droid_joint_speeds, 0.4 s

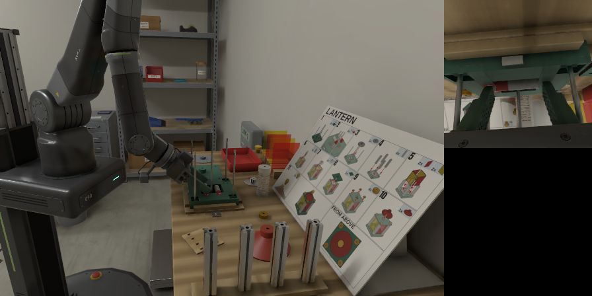R joints 17 49 122 133 43 9, 472 40 45, 70 32 -64, -42 91 0, 57. Torso joints 479. Base. Camera 688 -660 406, -22 92 -32, 97 24 3

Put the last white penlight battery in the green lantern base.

[-0.02, -0.14, -0.01, -0.11, -0.09, 0.18, 0.48, 0.000, 0.000, 0.000, 0.000]
